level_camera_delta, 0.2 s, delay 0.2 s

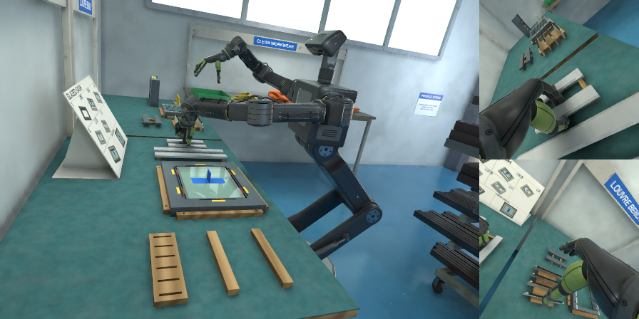R -137 160 1580, -16 99 -3, -97 -17 -17, 96, tips 15 -12 123, 21 106 124, 4 106 125, -13 107 122, -28 104 102. L -171 429 1296, 0 100 3, 31 3 -95, 30, tips 15 -22 124, 24 -67 125, 6 -67 125, -10 -40 66, -22 -39 60. Base. Camera 454, 5 34 94, 99 -14 0

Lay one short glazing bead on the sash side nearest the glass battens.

R500500500500500500500 L500493500500500500483t501487498i499504499m500507498r500500495l502500495 B500500500
